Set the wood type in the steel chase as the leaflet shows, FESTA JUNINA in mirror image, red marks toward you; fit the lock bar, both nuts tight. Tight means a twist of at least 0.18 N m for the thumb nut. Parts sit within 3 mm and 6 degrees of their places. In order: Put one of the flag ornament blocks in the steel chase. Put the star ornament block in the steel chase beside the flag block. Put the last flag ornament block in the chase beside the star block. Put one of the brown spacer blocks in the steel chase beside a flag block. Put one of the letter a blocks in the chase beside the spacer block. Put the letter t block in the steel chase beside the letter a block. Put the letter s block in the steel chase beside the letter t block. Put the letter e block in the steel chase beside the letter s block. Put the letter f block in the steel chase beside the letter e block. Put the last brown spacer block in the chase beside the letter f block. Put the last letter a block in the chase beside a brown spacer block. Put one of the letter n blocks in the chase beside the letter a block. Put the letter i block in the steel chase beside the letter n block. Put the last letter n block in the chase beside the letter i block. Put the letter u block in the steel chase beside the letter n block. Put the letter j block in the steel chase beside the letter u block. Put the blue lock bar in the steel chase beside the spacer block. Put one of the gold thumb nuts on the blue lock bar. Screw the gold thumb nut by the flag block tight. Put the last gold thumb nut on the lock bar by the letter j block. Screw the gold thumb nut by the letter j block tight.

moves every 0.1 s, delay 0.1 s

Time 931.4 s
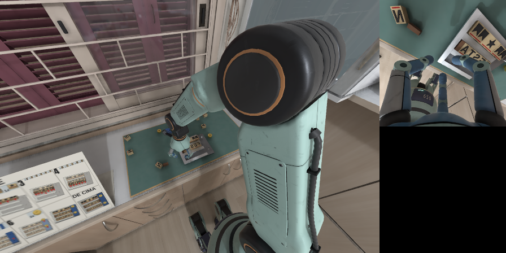C549 R486646328500600500592499540042t500471647i525515646m475515646e524518286

R466512469499537501500
R471517474500530500500
R479517481500520500500
R485515487499511501500
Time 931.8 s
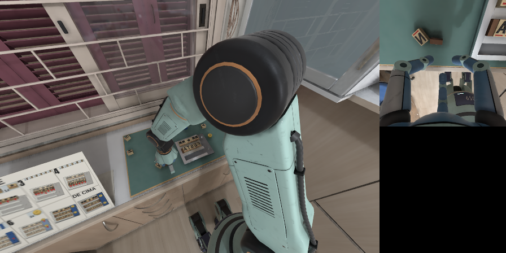C549 R472652316501600500600499490042t500471647i525515646m475515646e516520284

R493509494499505501500
hold
hold
hold
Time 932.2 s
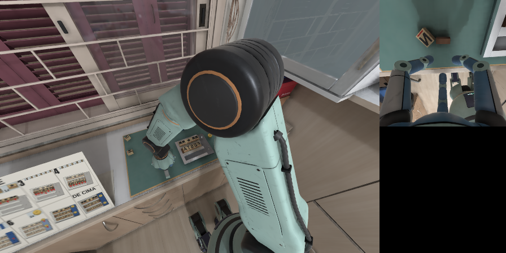C549 R469655313500600500599500483042t500471647i525515646m475515646e512522285

R500507499t500498500i502501500m498501500
R501515499
R500517500
R500514501
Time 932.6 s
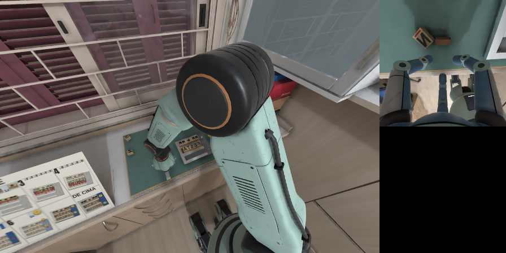C549 R469659313500600499599500483045t500469647i526516646m474515646e511524287

R499511503
R499506505
R498502506
R497500508
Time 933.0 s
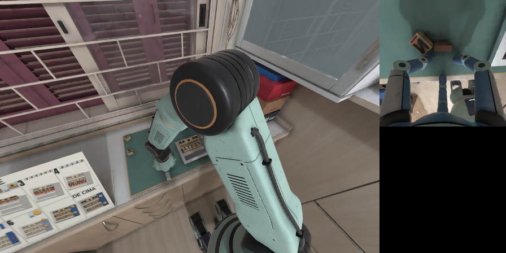C549 R469663314500600499599500483046t500469647i527516646m473516646e508527289

R497500509
R497500508
R497500508
R497499507
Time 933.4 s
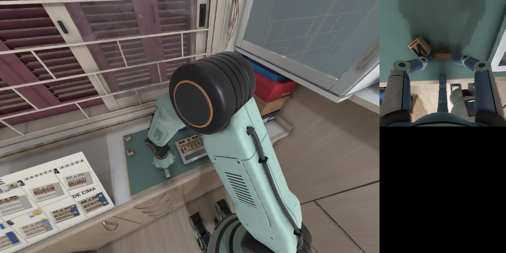C549 R468663318500600499599500483046t500469647i527516646m473516646e507528291

R498498506
R499498505
hold
hold
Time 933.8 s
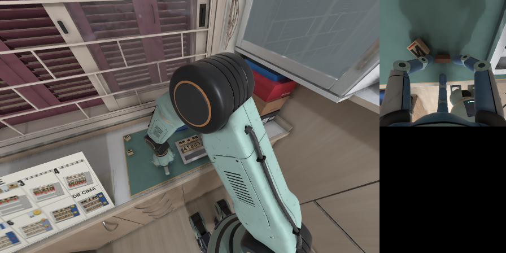C549 R467663320500600499599500483046t500469647i527516646m473516646e507528291

hold
Rt500511500i490494500m510494500
Rt500503499i497497499m504498499
Rt500504500i498498500m503498500
Ri500499500m504498500
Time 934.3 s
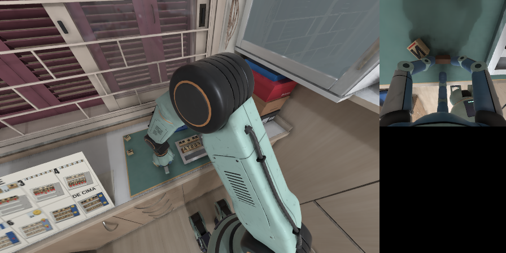C549 R467663320500600499599500483035t500474646i522513646m478513646e507528291

Rt500499501i501500501m503498501
Rt500499500m504498500
Rt500503499i497498499m502499499
Rt500506498i495497498m503498498
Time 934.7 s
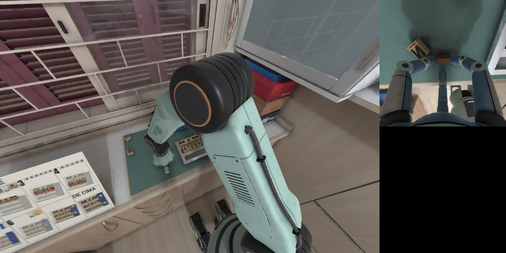C549 R467663320500600499599500483034t500473647i523513647m481511647e507528291

Rt500505500i495498500m501499500
Rt500501500i498498500m502499500
Rt500501499i497496498m503499499
Rt500504499i495495498m504498499
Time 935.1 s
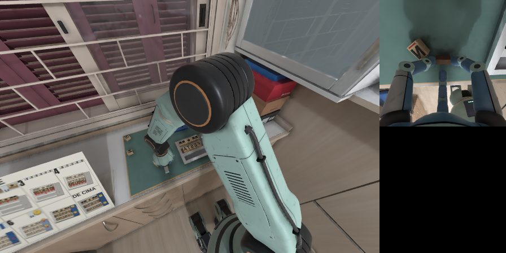C549 R467663320500600499599500483030t500476647i521514647m483510646e507528291

R501494501
R505483503500499500500t500505499i497496499
R514474509501491500500
R527468518502479499500
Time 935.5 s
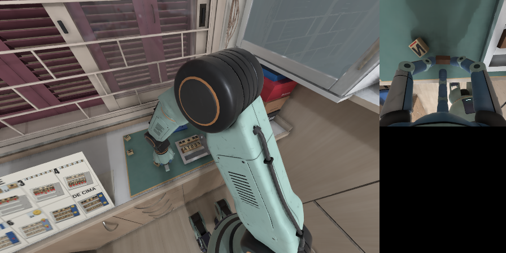C549 R469658322500600500599500486026t500476647i520513647m487508645e510526290

R538472525502467499500
R546482531503456498500
R549493532504452498500
R550498533505449498500
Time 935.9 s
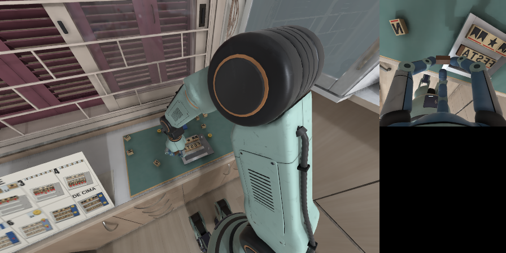C549 R486648334500600504592498539026t500476647i520513647m487508645e521520287

R549500532506450498500
R548502531505453497500
R547505531505457497500
R543510529505465498500
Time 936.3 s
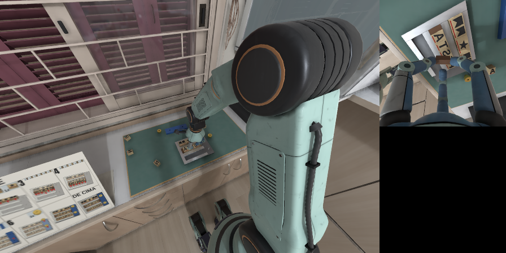C549 R507648348497599510543492590026t500476647i520513647m487508645e529518289

R537515525504473499500i497494498
R525519516502485499500
R513518508501494499500
R504510503
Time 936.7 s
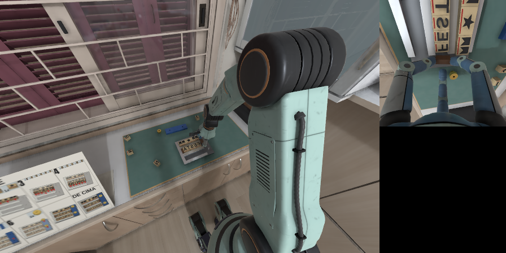C549 R520655357494599512511488599026t500476647i521513647m487508645e534522297

hold
hold
R498503499499500499500
R497506498
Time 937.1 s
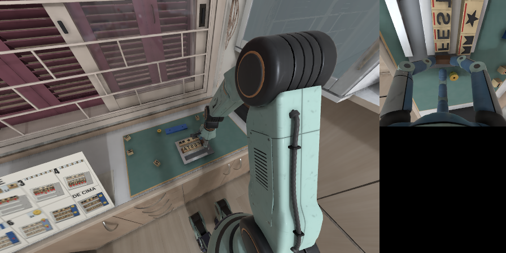C549 R521656357494599513511488599026t500476647i521513647m487508645e534523299

R497506498
R499504498
R500503499499500500500
R500503500497500499500
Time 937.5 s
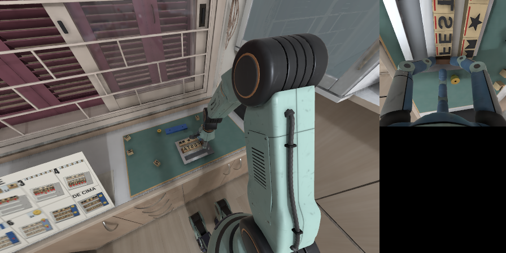C549 R520659356495599512510489599026t500476647i521513647m487508645e533524300

R499503501493500497500
R498503502491500496500
R498502502492500497500
R498501501495500498500
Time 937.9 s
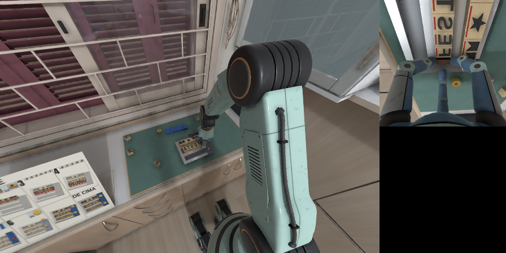C549 R520660357499600502510499599026t500477647i521513647m487508645e532527304

R497501499
R496501498
hold
hold
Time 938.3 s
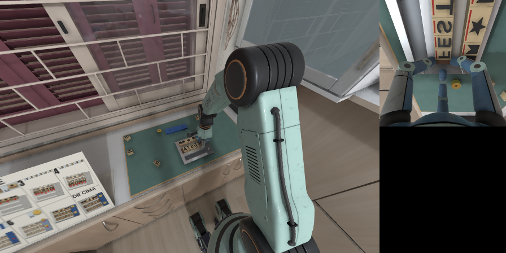C549 R518660356500600499510501599026t500477647i520513646m487508645e531529305

hold
R498501500t500502499i499497499
Rt500501500i499500500
R499500499t500498500i502501500m498501500
R500499499t500496500i505502500m496502500
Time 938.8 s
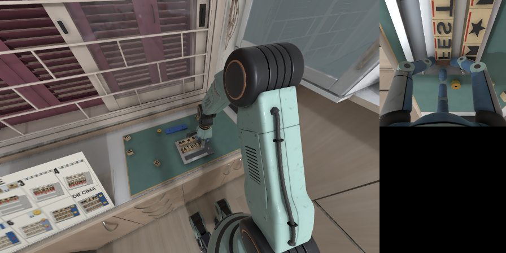C549 R518660356500600499510501599026t500476647i519514646m487508645e530529305

R501493500t500493500i508502500m490506501
R501486502500499500500i508502500m490505501
R501481509500494500500t500498500i503500500m492504501
R501479517500487500500i500499501m496502501
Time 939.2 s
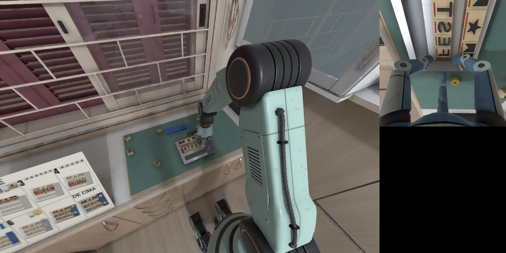C549 R518656357500600499508501600042t500469647i527516646m478513646e531527303

R502480527500474500500
R503482536500462500500i499499500
R503488538500456500500m499501500
R503494538500453501500
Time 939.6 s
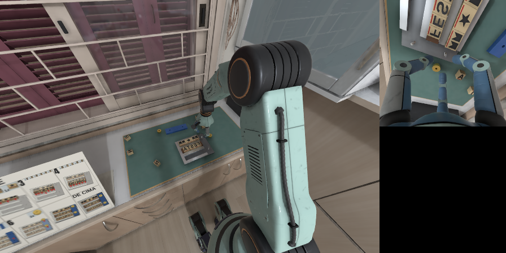C549 R519647370500600499465501594043t500470647i526515647m475514647e532528305

R503500537501452501500
R503505537501453500500
R502511536501457500500
R502515535501462500500
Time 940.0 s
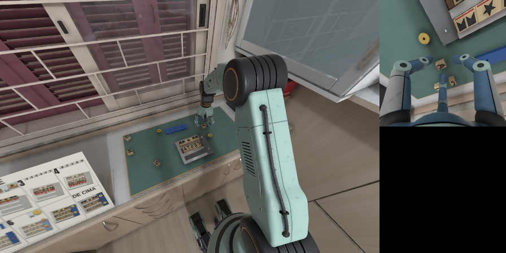C549 R520648386500600499412501548043t500470647i526515646m474515646e533536314

R502516528501473500500
R502515519501484500500
R501509509501493500500
hold
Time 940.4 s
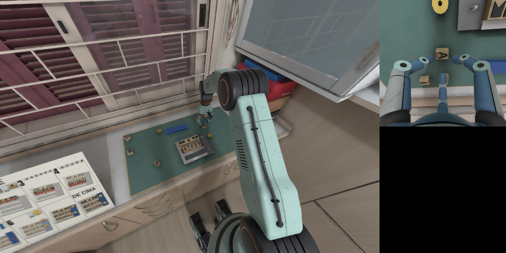C549 R521655397500600499401500515043t500470647i526515646m474515646e533547323

R500500500
hold
R500501500t500498500i501501500m498501500
R500508499
R499515499
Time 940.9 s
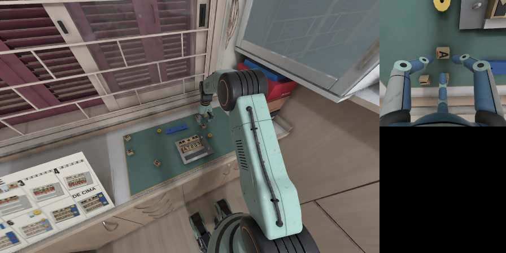C549 R521655397500600500401500514043t500470647i526515646m474515646e532548323

R499516500
R500513500
R500508499
R500504500
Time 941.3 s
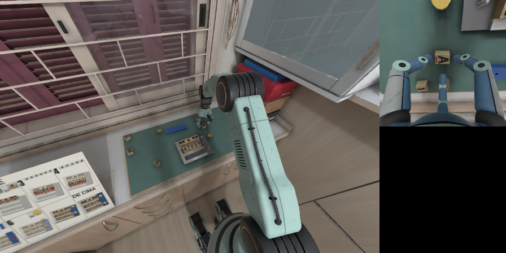C549 R521661397500600500401500514047t500468647i527516646m473516647e532551325

hold
hold
hold
Rt500512500i491494500m510494500
Rt500504499i496498499m504498499
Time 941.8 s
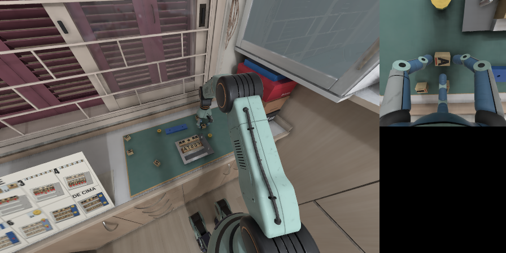C549 R521662397500600500401500514046t500469647i527516646m473516647e532551325

Rt500504500i497498500m503498500
Rt500501500m504497500
Rt500501500m503498500
Rm504498500
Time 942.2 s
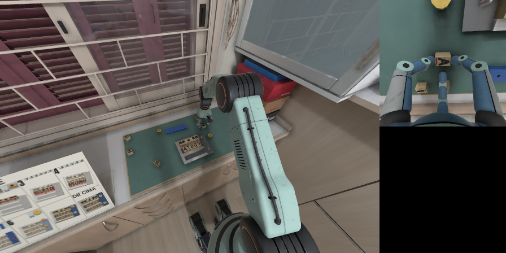C549 R521662397500600500401500514035t500475647i523513647m479512647e532551325

Rt500503499i497498499m502499499
Rt500505498i495497498m503498498
R499494498500501500500
R498484494m502499499
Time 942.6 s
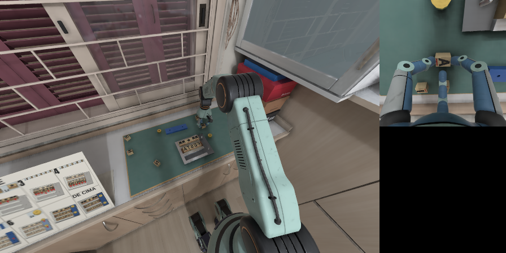C549 R521662397500600500401500514030t500476646i521513646m482510645e532551325

R494475484500507501500t500503500i497496499
R489470470500518502500
R485475457501530502500
R481484447501539503500
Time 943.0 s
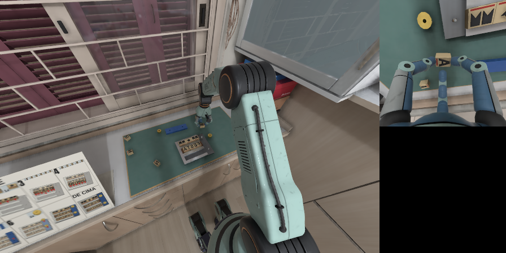C549 R517651387498600501406498533029t500477647i521514646m484509645e532541318

R480493443501545504500
R480498442501548504500
R479500441501548505500
R478501440501547505500
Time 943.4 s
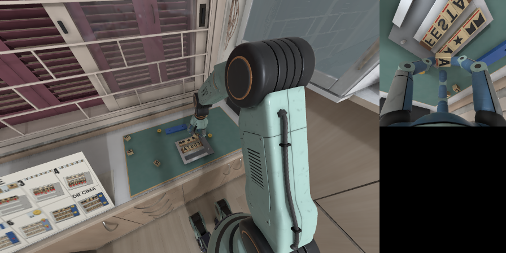C549 R509648362495600507448492585029t500477647i521513646m484509645e530526301

R480504444501542505500
R482510450501534504500
R486514462500523503500
R490517475499513502500
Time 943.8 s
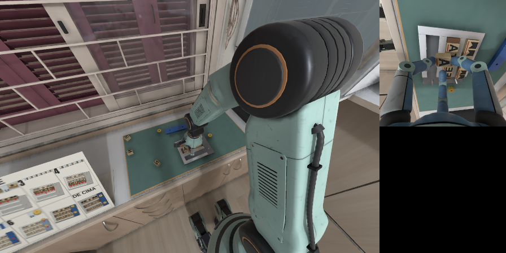C549 R501650342494599512499488599029t500477647i521513646m484509645e529518288

R495514487
R498507494500502500500
hold
hold
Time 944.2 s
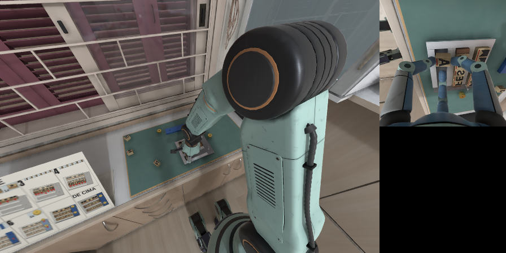C549 R499656334495599513511488599029t500477647i521513646m484509645e526519288

hold
hold
R500503500500499500500
R501506500499498500500
R501505499t500503498i498495499
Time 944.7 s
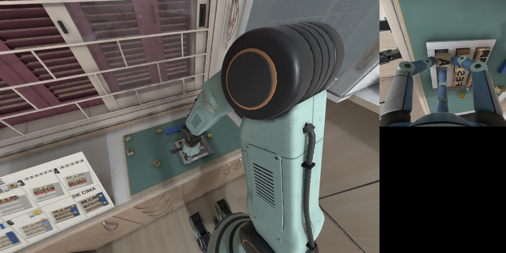C549 R499657334494599513510488599029t500477647i521513646m484509645e526519289

R500503498
R500503499
R499504500498500499500
R499504502494500497500
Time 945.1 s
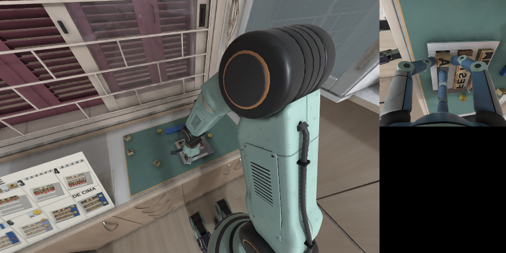C549 R499658334494599512509489599029t500477646i522513647m484509645e525520290

R498504503491500496500
R497503502492500497500
R497502501495500498500
R498501500
